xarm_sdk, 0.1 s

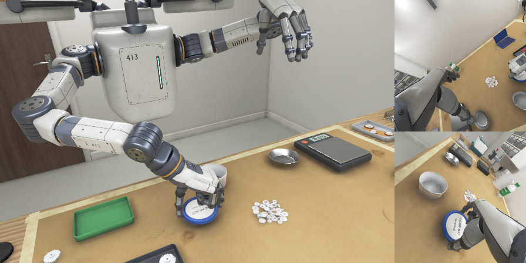R 491 1 31, 0 -1 -100, 18 98 -1, 55, tips 15 -3 124, 16 90 123, 6 44 69, -10 40 61, -21 40 55. L 435 233 344, 0 0 -100, -100 0 0, 96, tips 15 12 123, 21 -106 124, 4 -106 125, -13 -107 122, -28 -104 102. Camera 926 -177 444, -84 35 -42, 41 91 -6
right.set_servo_cartesian([490.7, 0.6, 31.3, -179.7, 0.2, 169.4])
right.set_gripper_position(485)
right.move_thumb(15.2, -2.5, 124.4)
right.move_index(15.8, 90.4, 123.2)
right.move_middle(6.5, 44.0, 68.8)
right.move_ring(-9.6, 40.3, 61.0)
right.move_little(-20.8, 40.0, 55.4)
left.set_servo_cartesian([434.5, 233.5, 343.9, -180.0, 0.0, -89.9])
left.set_gripper_position(850)
left.move_thumb(15.0, 12.0, 123.1)
left.move_index(21.1, -105.7, 124.2)
left.move_middle(4.0, -106.2, 125.3)
left.move_ring(-12.5, -106.9, 121.5)
left.move_little(-28.1, -104.4, 102.2)

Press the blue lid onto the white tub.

right.set_servo_cartesian([483.2, 6.9, 65.8, -179.7, 0.2, 169.6])
right.set_gripper_position(350)
right.move_thumb(16.9, 34.2, 122.7)
right.move_index(17.8, 56.5, 117.3)
right.move_middle(6.5, 44.0, 65.9)
right.move_ring(-9.6, 40.3, 58.0)
right.move_little(-20.8, 39.9, 53.5)
left.set_servo_cartesian([434.5, 233.6, 344.0, -180.0, 0.0, -89.9])
